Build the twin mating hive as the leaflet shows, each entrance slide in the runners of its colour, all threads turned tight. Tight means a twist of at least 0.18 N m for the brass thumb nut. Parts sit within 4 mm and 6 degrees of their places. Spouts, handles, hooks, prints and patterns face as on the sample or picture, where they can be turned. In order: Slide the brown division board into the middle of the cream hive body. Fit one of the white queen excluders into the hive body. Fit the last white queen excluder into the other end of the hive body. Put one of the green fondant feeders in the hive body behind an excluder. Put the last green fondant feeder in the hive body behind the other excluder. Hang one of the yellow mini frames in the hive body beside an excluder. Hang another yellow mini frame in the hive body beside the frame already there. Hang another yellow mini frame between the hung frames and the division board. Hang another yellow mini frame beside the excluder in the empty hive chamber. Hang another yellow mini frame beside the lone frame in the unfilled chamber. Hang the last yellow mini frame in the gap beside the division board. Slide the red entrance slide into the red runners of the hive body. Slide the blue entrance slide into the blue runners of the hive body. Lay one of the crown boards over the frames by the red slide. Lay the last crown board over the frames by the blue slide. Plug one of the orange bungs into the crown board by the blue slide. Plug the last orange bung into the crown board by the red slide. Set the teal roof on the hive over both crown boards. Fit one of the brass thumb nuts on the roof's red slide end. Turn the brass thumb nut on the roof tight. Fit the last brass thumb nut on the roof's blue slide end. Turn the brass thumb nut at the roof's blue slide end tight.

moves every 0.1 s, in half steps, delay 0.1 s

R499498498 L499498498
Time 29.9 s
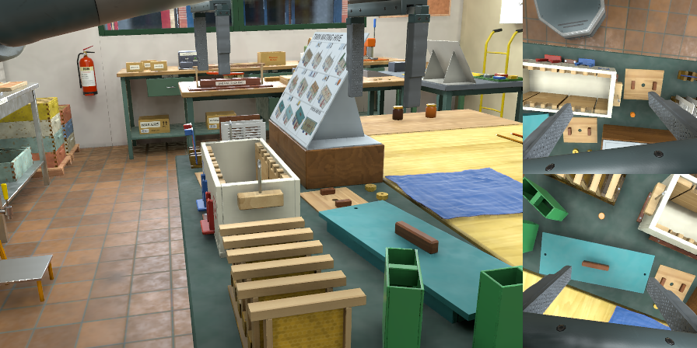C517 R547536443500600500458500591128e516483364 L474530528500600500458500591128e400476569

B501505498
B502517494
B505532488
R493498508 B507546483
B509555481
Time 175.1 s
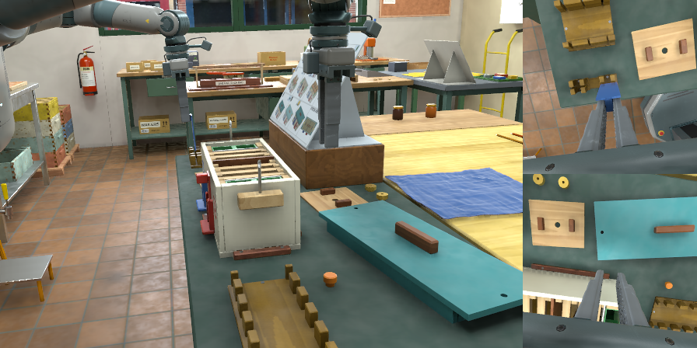C517 R531560470500600500518500402022e501474391 L445568597505600500518499402012e360489614

L483450400e521468495
L481468377500500503500
L482478369
L486484366
L490486366498500504500e578462484
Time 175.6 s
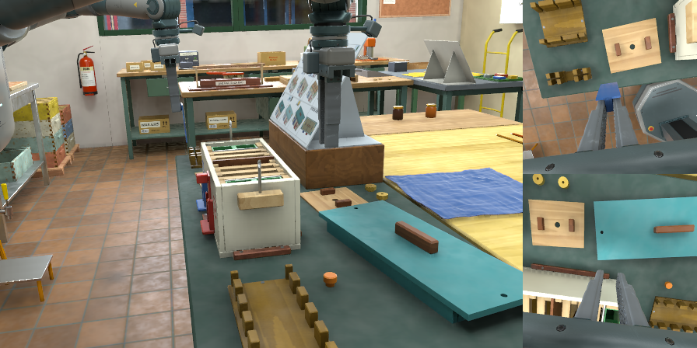C517 R531560470500600500518500402022e501474391 L442559572504600501518500402012e366481613

L496486364e593458478
L502484364e605452470
L509484364e613452461
L514484365498500501500
L526484367
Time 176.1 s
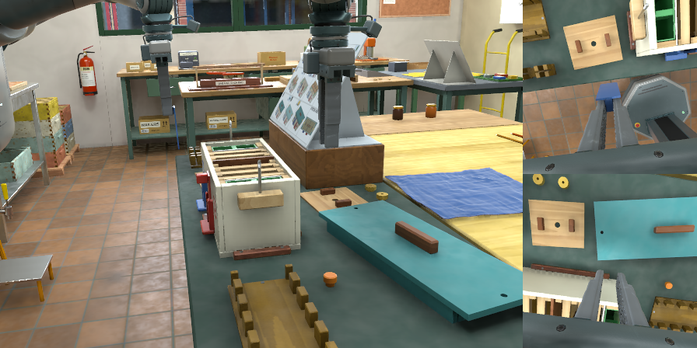C517 R531560470500600500518500402022e501474392 L443556543503600501519501402012e388471606

L532484369498500504500e632458432
L542484372e630460421
L550484376e625464413
L554486378e618470407
L552492382498500501500
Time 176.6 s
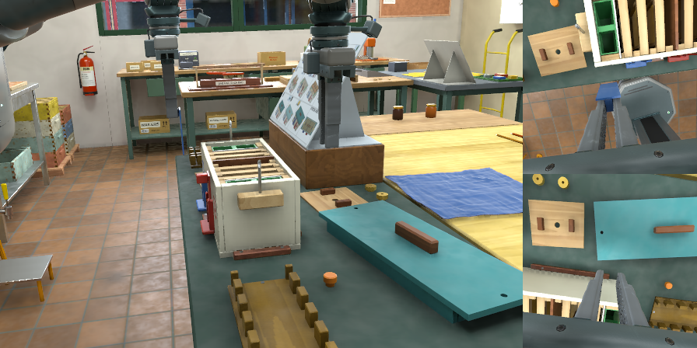C517 R531560470500600500518500402022e501474391 L452553516500600501519501402012e415462589

L549512401
L544532428
L539534461
L533524488
L521510502
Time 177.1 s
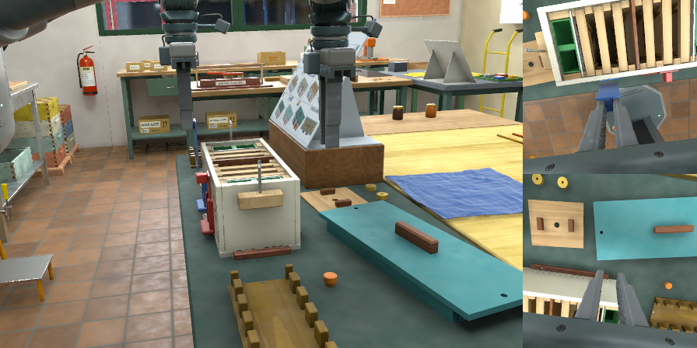C517 R531560470500600500518500402022e501474391 L461557502499600500519500402012e430463577

hold
hold
L499498498
hold
L499500498
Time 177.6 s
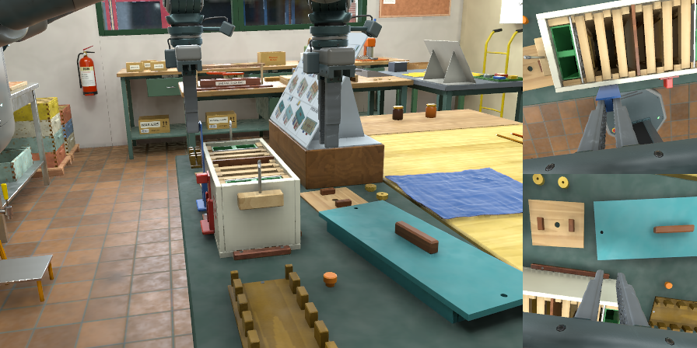C517 R531560470500600500518500402022e501474391 L463558502500600500519500402012e431465576

L500506500
L500516500500502500500
L500522500
L500526500
L500528500
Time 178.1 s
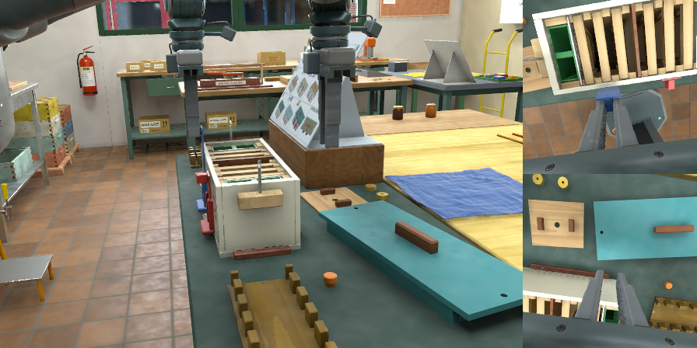C517 R531560470500600500518500402022e501474391 L464562502500600500518500402012e432467576

L499530498
L497540500500500500500e513526498
L497552500e516532495
L497556500
L499548498
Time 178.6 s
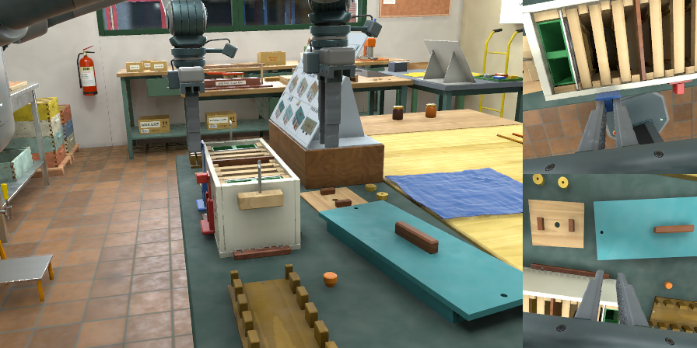C517 R531560470500600500518500402022e501474391 L464570502499600500518500402012e434471576

L497536500
L497526500
L497514500
hold
hold
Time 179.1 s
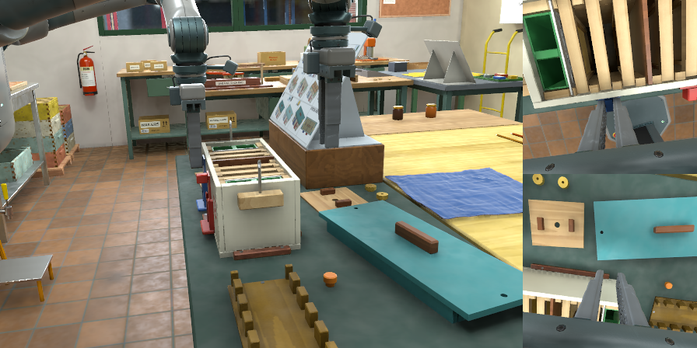C517 R531560470500600500518500402022e501474391 L464577502499600500518500402012e437476575

hold
hold
hold
L497498502
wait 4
L497500500500500500515
hold
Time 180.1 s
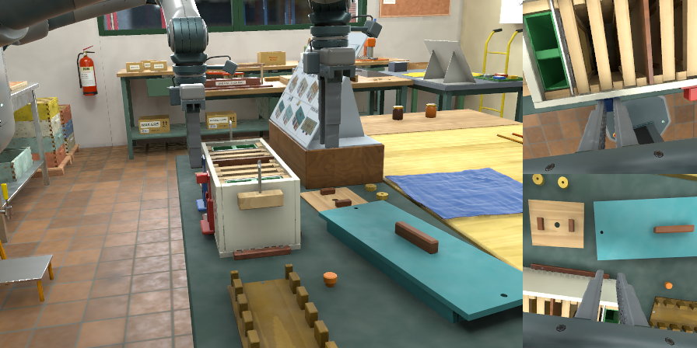C517 R531560470500600500518500402022e501474391 L464577503500600500518500402012e436476576

hold
hold
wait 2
L497484500
L497468500
L499440498
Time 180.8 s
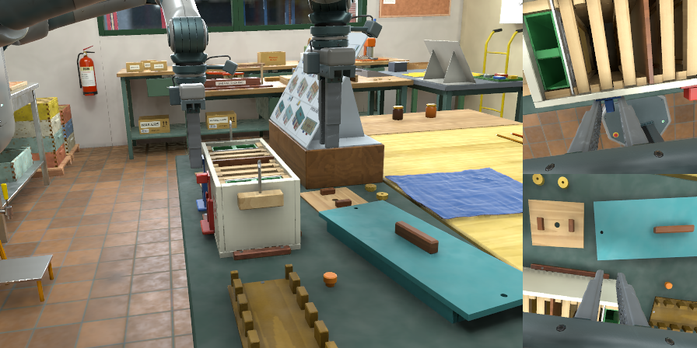C517 R531560470500600500518500402022e501474391 L464575503500600500518500402027e436475576

L497420500e480452503
L497406500e476442501
L497404500e474444502
L498420497e480460503
L499442498e486472501
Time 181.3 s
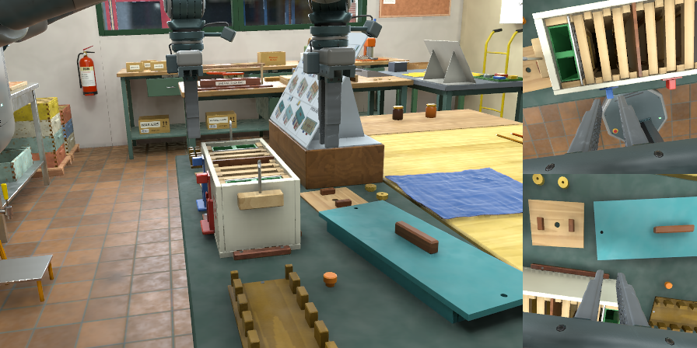C517 R531560470500600500518500402022e501474391 L464559503500600500518500402027e432466576

L497468500
hold
hold
hold
B501501500
B505506500
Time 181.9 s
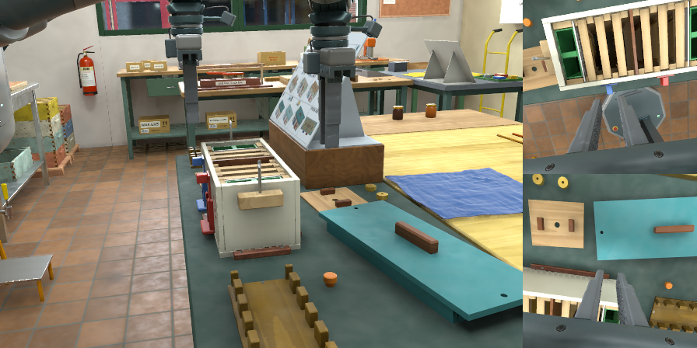C517 R531560470500600500518500402022e501474392 L464553503499600500518500402027e429462576

B513516500
B522528500
B530538500
B536545500
B539549500
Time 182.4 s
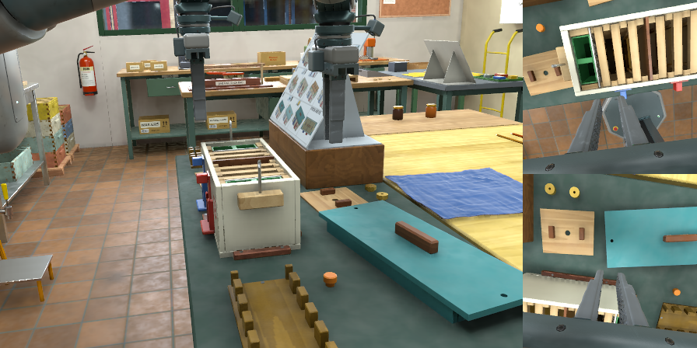C517 R536560484500600500518500402022e507474410 L469553517499600500518500402027e435462595

B538549500
B535545500
B530538500
B523529501
B514518501
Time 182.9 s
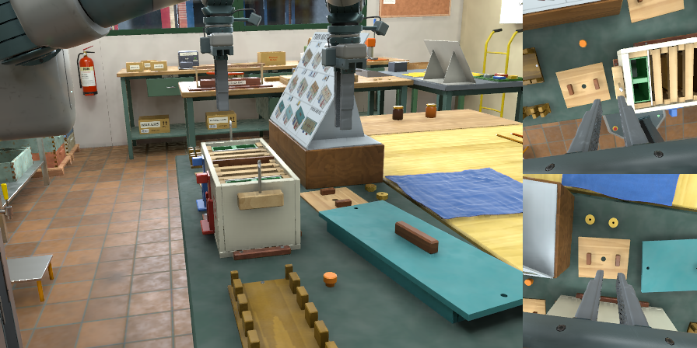C517 R545560513500600500518500402022e516474435 L478553546499600500518500402027e444461620

R497498492
hold
hold
hold
hold
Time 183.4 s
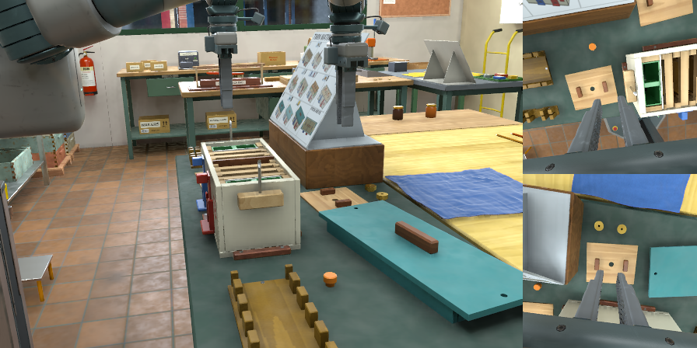C517 R546559515500600500518500402022e517474437 L479553548500600500518500402027e445461622

hold
hold
hold
hold
hold
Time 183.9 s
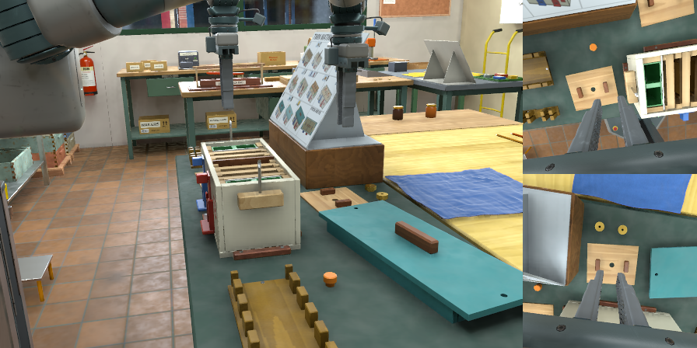C517 R546560516500600500518500402022e517474438 L479553549499600500518500402027e445462623

hold
hold
R496510498500498500540
R492524496500498500540
R487552492500494500540
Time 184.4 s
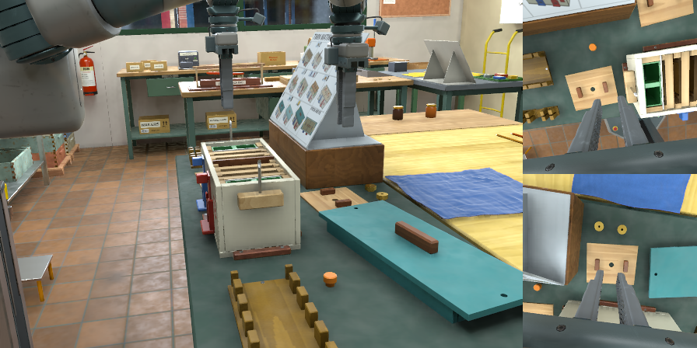C517 R546561516500600500519500402049e517475438 L479553549499600500518500402027e445462623

R482578489500492500540
R478604487500490500540
R476616485500490500523
R479614488500492500500
R484604492500494500500
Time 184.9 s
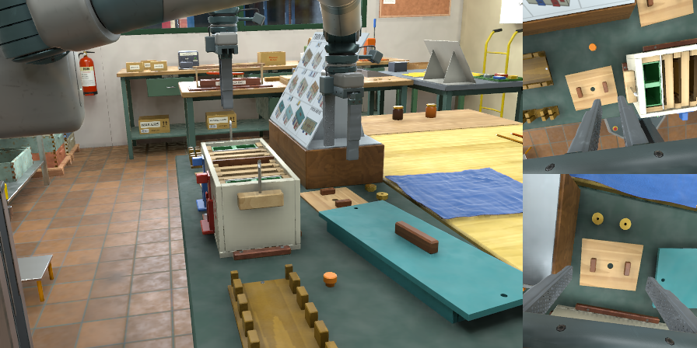C517 R543578514500600500524500403124e519483437 L479553549499600500518500402027e445462623

R489580496e505542514
R493554498e503528510
R497526500e502516509
R497510500
hold
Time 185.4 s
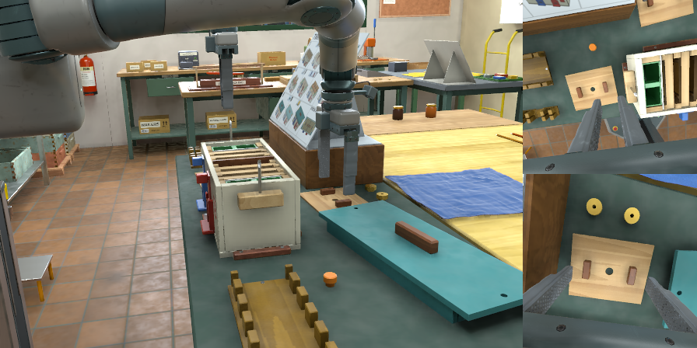C517 R541594513500600500527500404124e520492438 L479553549499600500518500402027e445462623

hold
hold
R497504500
R497512500
R497526500
R499534498500500497500
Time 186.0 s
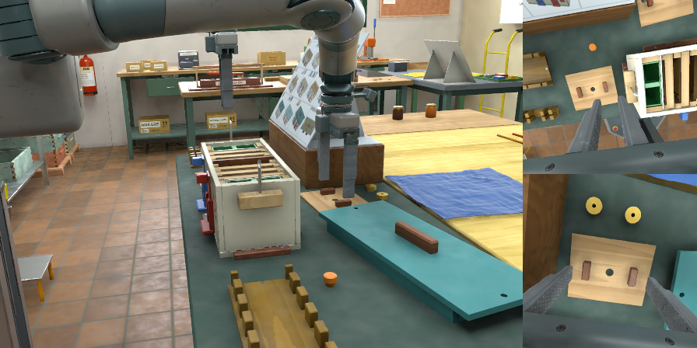C517 R541596513500600500527500404124e520493438 L479553549499600500518500402027e445462623

R499534498
R499524498
R497514500
hold
hold
